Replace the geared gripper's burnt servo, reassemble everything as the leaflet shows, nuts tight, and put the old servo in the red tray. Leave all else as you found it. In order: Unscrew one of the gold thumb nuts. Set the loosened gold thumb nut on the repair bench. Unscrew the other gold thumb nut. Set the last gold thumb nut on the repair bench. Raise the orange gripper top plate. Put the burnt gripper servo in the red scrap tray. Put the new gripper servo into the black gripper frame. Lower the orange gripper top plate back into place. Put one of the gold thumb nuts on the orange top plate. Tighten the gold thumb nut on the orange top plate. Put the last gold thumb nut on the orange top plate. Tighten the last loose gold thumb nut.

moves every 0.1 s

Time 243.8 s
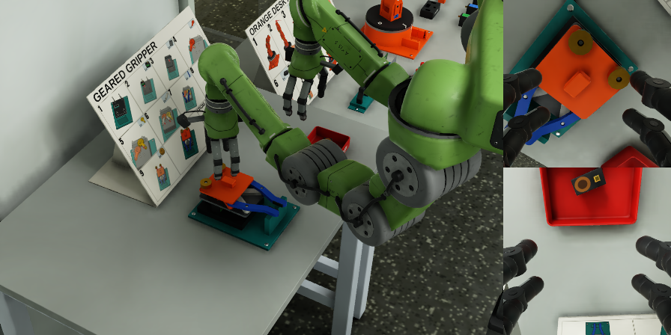C542 R531783624500600500452500412080t518452647i518548647m482548647r482452647e585746575 L482784571499600501479499598074t519544647i518454647m482457647r482543647e529739511

L485499448
L485500448
L485499449
L485499449
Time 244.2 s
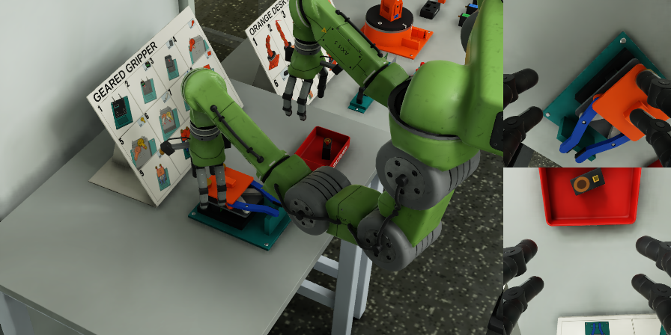C542 R531783624500600500452500412080t518452647i518548647m482548647r482452647e585746576 L476784549499600501479499598079t519547647i518452647m482452647r482547647e530743498

L486500449
L485500448
L485499449
L485499449
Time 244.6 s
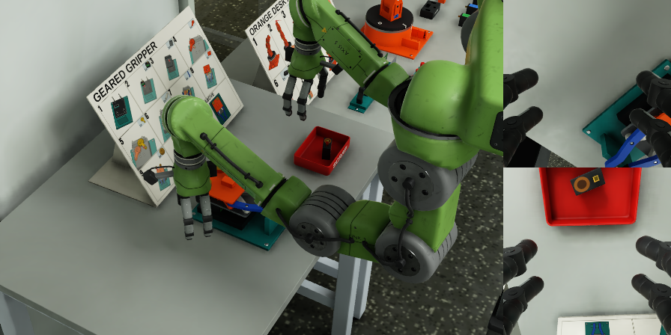C542 R531783624500600500452500412080t518452647i518548647m482548647r482452647e585746576 L470783528500600501479499598079t519547647i518452647m482452647r482547647e532743487

L485499449
L486499449
L489499460
L495500480
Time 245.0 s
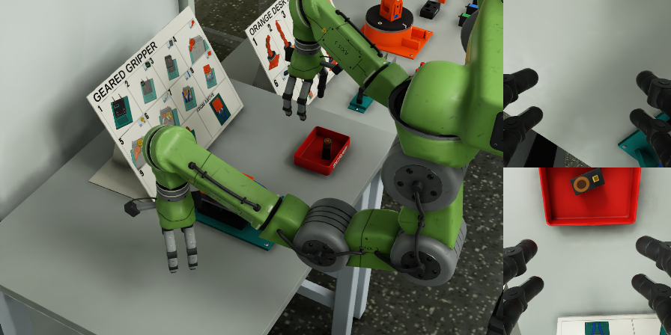C542 R531783624500600500452500412080t518452647i518548647m482548647r482452647e585746576 L464783508500600501479499598079t519547647i518452647m482452647r482547647e532743479

hold
hold
hold
hold
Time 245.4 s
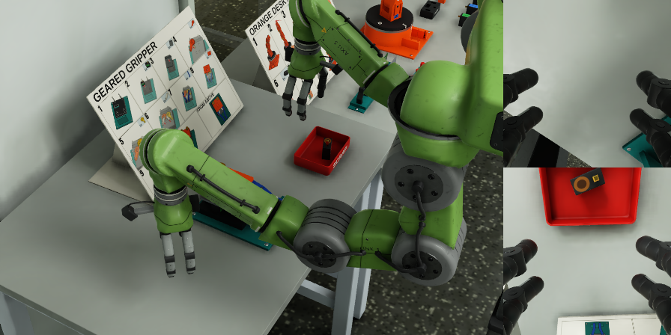C542 R530783624500600500452500412080t518452647i518548647m482548647r482452647e585746576 L464783507500600500479500598079t519547647i518452647m482452647r482547647e532743478

hold
L501500500
hold
hold
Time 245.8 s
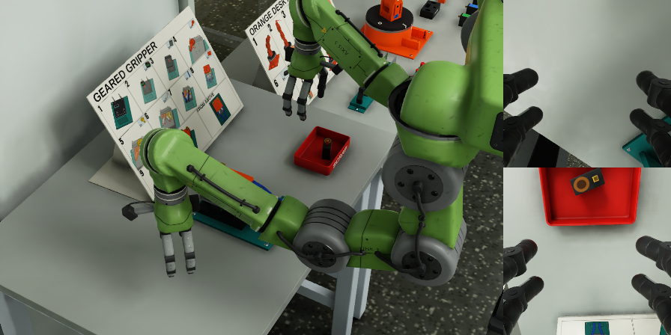C542 R530783624500600500452500412080t518452647i518548647m482548647r482452647e585746576 L464783507500600500479500598079t519547647i518452647m482452647r482547647e532743479

hold
hold
hold
hold
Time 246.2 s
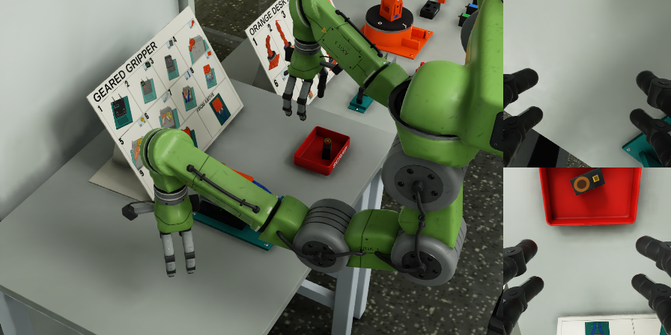C542 R530783624500600500452500412080t518452647i518548647m482548647r482452647e585746576 L464783507500600500479500598079t519547647i518452647m482452647r482547647e532743479

hold
hold
hold
hold
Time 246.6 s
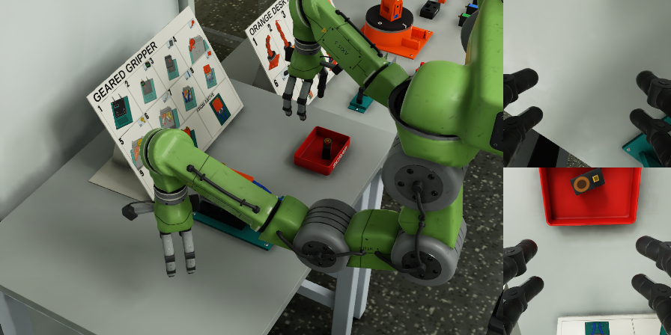C542 R530783624500600500452500412080t518452647i518548647m482548647r482452647e585746576 L464783507500600500479500598079t519547647i518452647m482452647r482547647e532743479

done
